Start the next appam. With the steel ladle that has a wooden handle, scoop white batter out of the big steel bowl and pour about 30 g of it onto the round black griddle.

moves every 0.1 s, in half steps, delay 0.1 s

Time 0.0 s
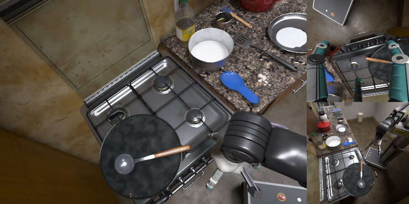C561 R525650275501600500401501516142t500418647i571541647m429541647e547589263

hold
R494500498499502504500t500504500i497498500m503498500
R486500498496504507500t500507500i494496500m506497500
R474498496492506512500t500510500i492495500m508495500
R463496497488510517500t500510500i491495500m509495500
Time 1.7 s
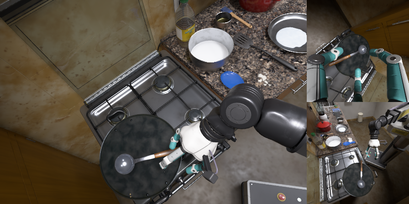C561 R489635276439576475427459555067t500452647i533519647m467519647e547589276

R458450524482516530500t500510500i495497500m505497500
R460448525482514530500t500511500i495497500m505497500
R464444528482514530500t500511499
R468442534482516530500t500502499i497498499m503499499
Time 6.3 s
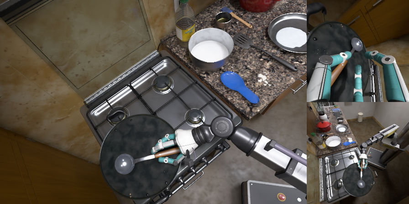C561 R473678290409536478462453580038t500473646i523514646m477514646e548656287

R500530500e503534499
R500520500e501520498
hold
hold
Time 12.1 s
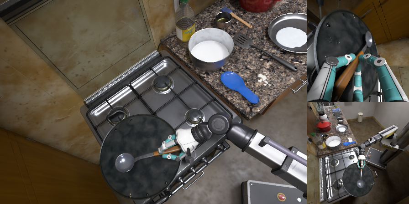C561 R476687293415547476454456577012t500485646i508505645m485508646e547658291

R502440501e504454499
R500442500t500510495i491494495m513491493e504454501
R500446500e500454500
R500448500e501454498
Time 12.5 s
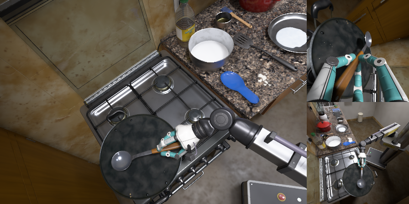C561 R476676293414546476454456577011t500485646i508505645m486508646e548648291

R500446500i492495495m513491492e503454499
R500446500e500454500
R500444500e503454499
R500448500e501454498
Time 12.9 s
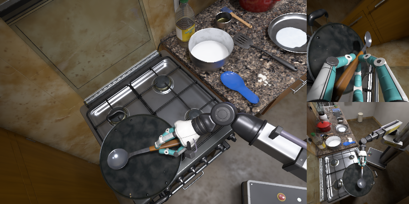C561 R476666293415546476454456577011t500485646i508505645m485508646e548638291

R500448500e501454498
R503448499e503454499
R503448499e503454499
R500448500e500454500
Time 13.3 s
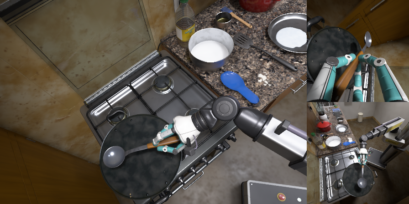C561 R476656293415546476454456577011t500485646i508505645m485508646e548628291

R500452500e498454499
R500460500t499511494m513490492e498456499
R500472500e498470499
hold
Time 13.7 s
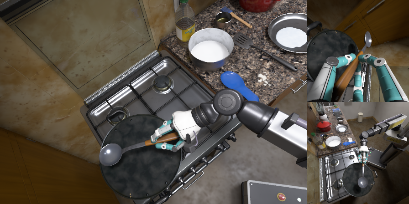C561 R476647293415547476454456577011t500485646i508505645m485508646e547618291

Rt499511495i493495496
hold
hold
R515498511502504501500
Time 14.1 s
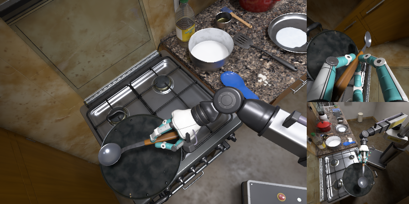C561 R476646293415548476453456577011t500485646i508505645m485508646e547616291

R530500524502508501500
R548500539502514501500
R560502549504516499500
R571504559507520498500t499512494i494495497m513490492
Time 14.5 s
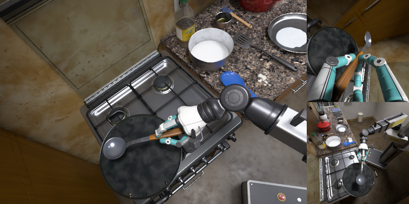C561 R480646296414548480456456578011t500485646i508505645m485508646e553616292

R578506565511524497500
R579508568514524496500
R579508568514524496500
R576508569514524494500
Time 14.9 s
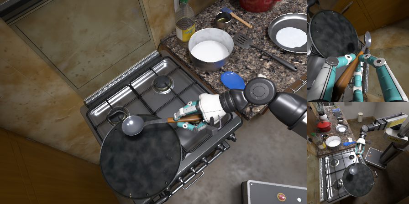C561 R495647309413549495468451581011t500485646i508505646m485508646e567616293

R575508568512526495500
R574504570508526496500
R573502572505526497500
R573502574503524499500
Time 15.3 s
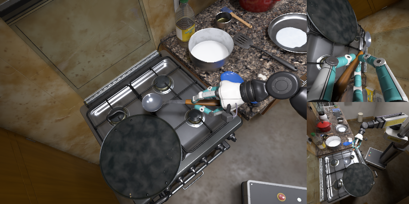C561 R513648326416552517482445581011t500485646i508505646m485507646e579616295

R570500575503524499500t499511494i495496497m514490491
R568500577500526500500
R566500576500526500500
R566500576500526500500
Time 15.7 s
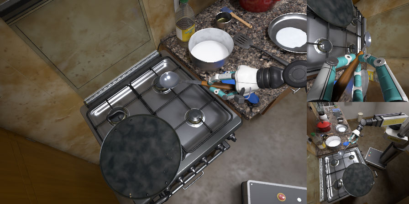C561 R528649342421552531496444583011t500485646i508505646m485507646e589616300

R566500576500524500500
R563500577500524500500
R561500579501526498500
R558500580503526499500
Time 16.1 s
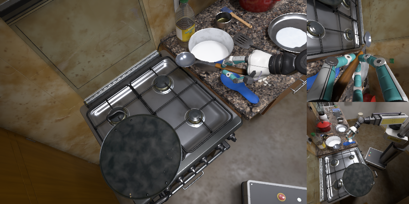C561 R541649358427553544510444582011t500485646i508504646m485507646e596616307

R559498578502524501500
R552498572500522500500
R545500563500520500500
R533500548500516500500
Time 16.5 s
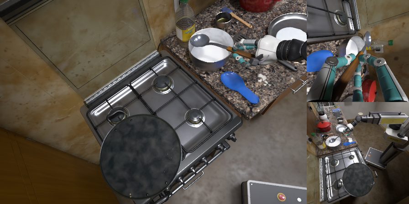C561 R553649374436552556524444579011t500485646i508504646m485507646e601616316

R523500533500510500500
R512500516t499512495i496496498m513490492
R504498506t499512495
R500498500500502500500t499512494
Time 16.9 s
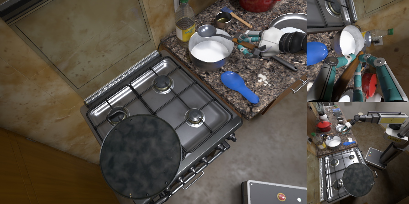C561 R559649382441553561530444577011t500485646i508504646m485507646e603616320

hold
hold
R501508503497500495500t499511494i496496497
R502518507492500491500
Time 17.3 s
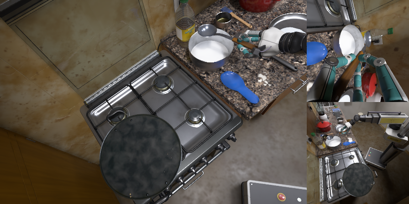C561 R559649382441553561530444577011t500485646i509505646m485507646e603616320

R500530513487500487500
R496538518482500486500t499512494m514489491
R489542522480500483500
R484542524479500481500t499511494i496496498
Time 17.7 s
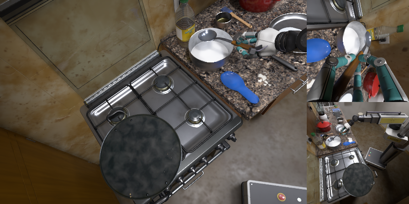C561 R559655384446562557526448582012t500485646i509505645m485507646e600616325

R480540523481500481500t499511495
R481534521483500482500t499511494
R482526517486500485500t499512494
R485522514487500487500
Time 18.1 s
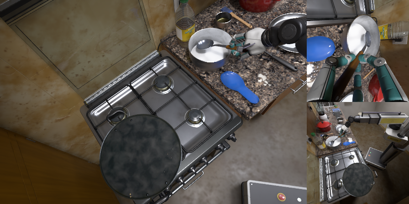C561 R556662388454574548521456587012t500485646i509505646m485507646e592616336

R486518512489500490500t499512495
R487516515489500490500t499511495
R487514513490500491500t499512494
R490512511492500491500
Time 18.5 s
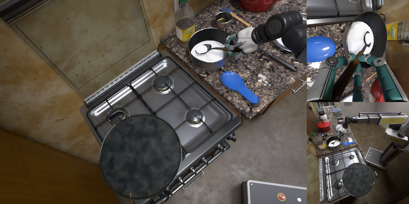C561 R553667391460582542517462591012t500485646i509505646m485507646e586616343

hold
R497502501
R499500502498500499500t499511495m513490492
R499500502t499511495i496496498
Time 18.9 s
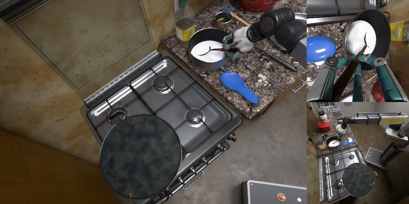C561 R551669393464585538515465593011t500485646i509505646m486507646e583616346

R503498499501500503500t499511494m513489491
R504492495506500506500t499512494m514489491
R513478487515500513500
R521462481522500522500
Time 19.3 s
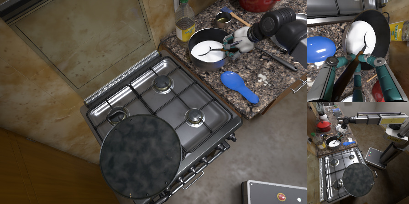C561 R552668392463584539516465592012t500485646i509504646m485507646e584616345

R524450476527500526500
R523444476527500528500
R519446479526500525500
R518448485522500522500
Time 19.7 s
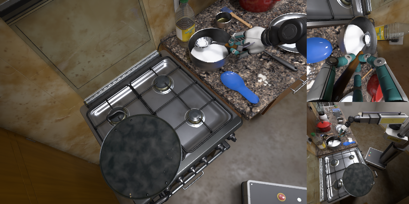C561 R555659388450569552523453585011t500485646i509504646m485507646e595616333

R513456487519500519500
R510464489516500516500
R508478494
hold
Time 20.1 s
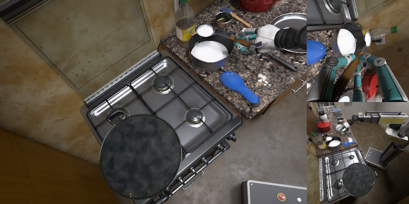C561 R558650386442556560529446579011t500485646i509504646m485507646e602616325

R500498500502500501500
hold
hold
R500498500
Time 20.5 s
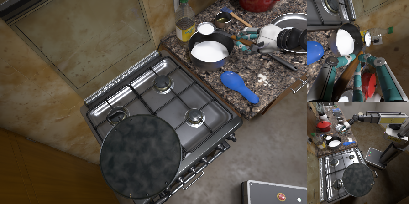C561 R558649386441553561530444577011t500485646i509504646m485507646e602616324

hold
hold
hold
hold
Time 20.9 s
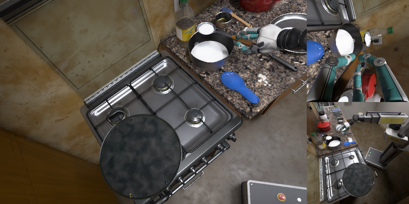C561 R558649386441553561530444577011t500485646i509504646m485507646e602616324

R501498498
R495498488499498502500
R488496473501494503500
R480496458502490501500
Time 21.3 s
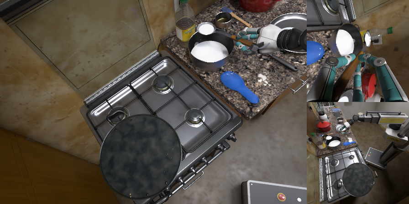C561 R558649385441552561530444577011t500485646i509504646m485507646e602616323

R477496448502488501500
R470496438502484501500
R463494427502482501500
R457496419502480501500
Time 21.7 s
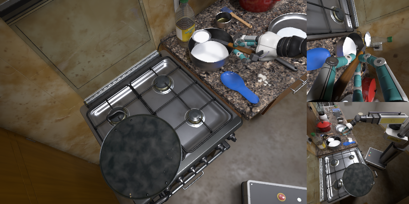C561 R553648374435552556524443579011t500485646i509504646m485507646e601616316

R454496416502478501500
R452498415502478501500
R452498415500478500500
R451498412500478500500
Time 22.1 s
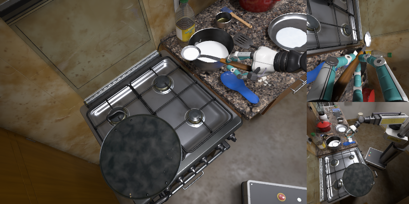C561 R544648359429551548514442581011t500485646i509504646m485507646e598616305

R450498414500478500500
R447498416500478500500
R447498418500478500500
R446498415502478501500
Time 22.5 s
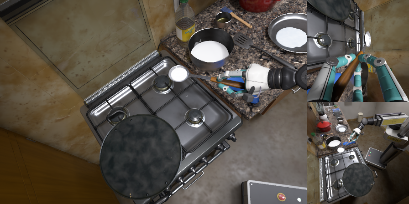C561 R532648339422551536500442581011t500485646i509504646m485507646e593616295

R445498417502478501500
R443500416500478500500
R442504418501478498500
R440508420499478496500
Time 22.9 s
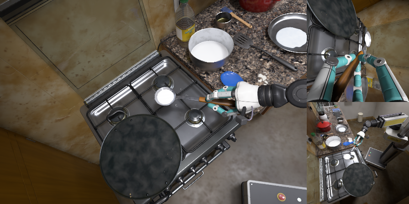C561 R522648324418551525489441580011t500485646i509504646m485507646e586616286

R439512421498478493500
R436518425497478489500
R437526427497480484500
R440534439494484479500
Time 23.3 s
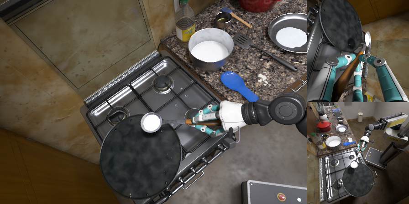C561 R508651305418556511472443577011t500485646i509504646m485507646e576616280

R445540450492488474500t499512495m513490492
R455542469488494473500t499512494
R466540483486498472500
R473532491483502475500
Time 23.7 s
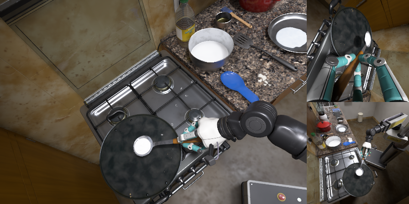C561 R496659294428569501456454577012t500485646i509504646m485507646e560616277

R477524494479506481500
R480516496475510486500
R482508496472510489500
R484500499471512493500
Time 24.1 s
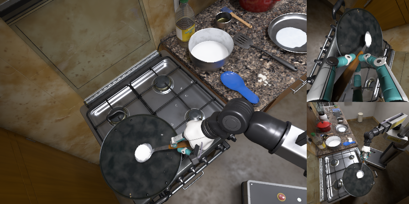C561 R492665292438578492454472584011t500485646i509505646m485507646e549616281

R487496502472512495500
R489494503472512497500
R490492505472514497500
R489492509472514497500
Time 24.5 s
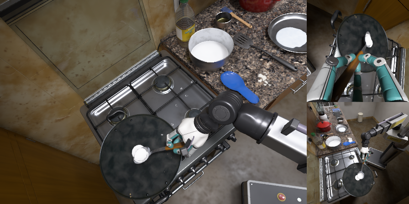C561 R489664292441579481461492592011t500485646i509505646m485507646e545616287

R489492509472514497500
R489492509472514495500
R489490509472514495500
R490488511473514493500
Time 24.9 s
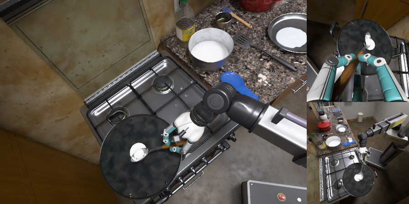C561 R486663294441575472471512595011t500485646i509505646m485507646e542616294

R490490511475514494500
R490490511475514492500
R490490511473516491500
R492490512473516491500
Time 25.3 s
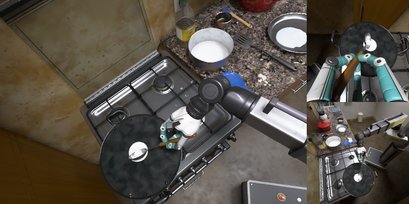C561 R484661295441573465480529594011t500485646i509505646m485507646e539616300

R492490512475516492500
R490490511475516492500
R490490511476516490500
R492492512476516490500
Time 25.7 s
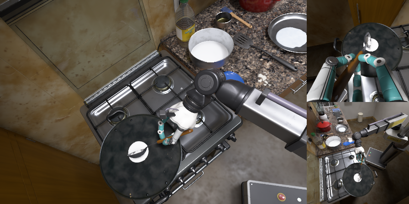C561 R482659298441569458495549587011t500485646i509505646m485507646e537616306

R492492510478516491500
R493492508482516492500
R494494506483514493500
R496494505487510494500
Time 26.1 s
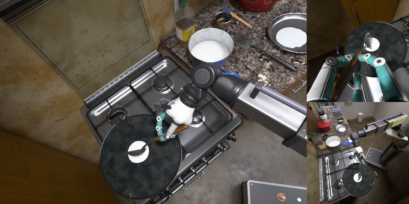C561 R480657300441566454508561579011t500485646i509505646m485507646e535616310

R497496503491506495500
R499498502
hold
hold
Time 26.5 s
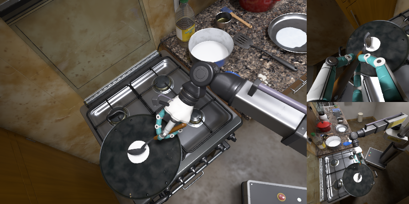C561 R480657301441565453514566574011t500485646i509505646m485507646e534616312

hold
hold
R500498500
hold
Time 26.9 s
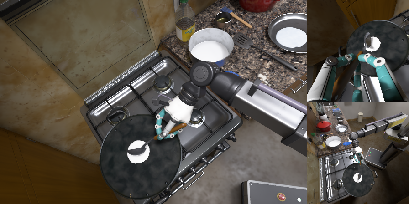C561 R480657301441565453514566574011t500485646i509505646m485507646e534616312

hold
R503500499503498503500
R506500496509494505500
R509502492516488509500
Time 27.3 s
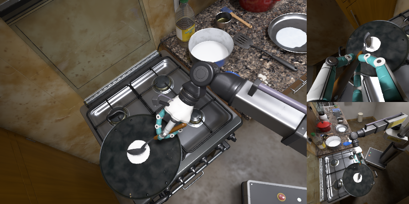C561 R480657301440565453514566574011t500485646i509505646m485507646e534616311

R511504491521484513500
R512504489525482514500
R515504486529480516500
R516506484530480516500
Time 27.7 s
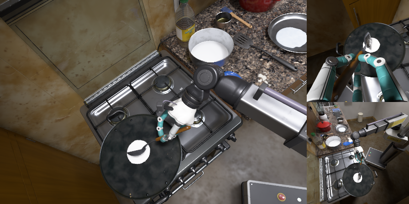C561 R482657299440567456501555583011t500485646i509505646m485507646e537616308

R516504484530480516500
R516504484530482516500
R516502484530484516500t499512494i496495497m514491492
R518500485532486517500
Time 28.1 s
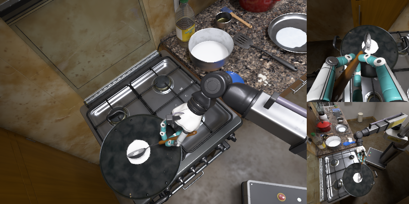C561 R484658296438568461485538591011t500485646i509505646m485507646e541616302

R517498487532486517500
R518496485532486517500
R518494485532488517500
R521492488534490517500
